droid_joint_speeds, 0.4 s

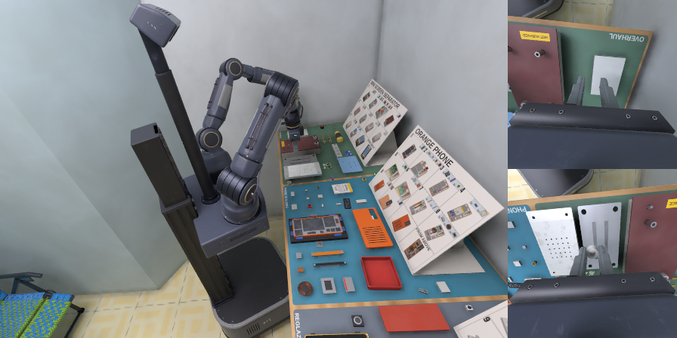R joints -29 50 12 90 -30 58 82, 432 61 108, 0 -1 -100, 43 90 -1, 18. L joints 6 39 -6 75 -18 63 -27, 554 321 122, 0 0 -100, 43 90 0, 25. Torso joints 497. Base. Camera -53 -865 766, 22 79 -57, 90 -39 -19

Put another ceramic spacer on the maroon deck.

[-0.33, 0.50, 0.01, -0.84, 0.09, 0.35, 0.06, 1.00, 0.00, 0.00, 0.00, 0.00, 0.00, 0.00, 0.00, 0.77, 0.000, 0.000, 0.000, 0.000]
